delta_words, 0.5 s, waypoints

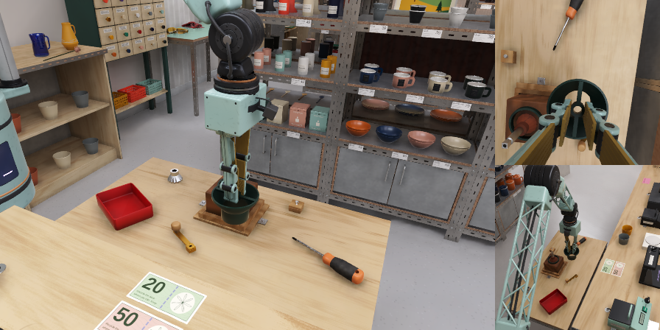R -20 445 682, -1 100 1, -46 1 -89, 24. Base. Camera 1417, 1 49 87, 100 -2 0

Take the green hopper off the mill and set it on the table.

R right 3 down 85 near 33 tipnear 1 tipright 1 close 24 B500500500
